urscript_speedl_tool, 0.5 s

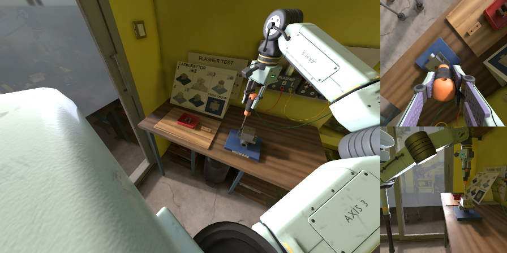R 251 286 446, -1 100 0, -34 0 94, 31. Base. Camera 1352, 0 69 72, 100 0 0

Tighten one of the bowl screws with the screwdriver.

speedl(in_tool([0.000, -0.002, 0.017, 0.00, 0.01, -0.94]), a=5)
rq_move(209)
set_base([0.000, 0.000, 0.000])
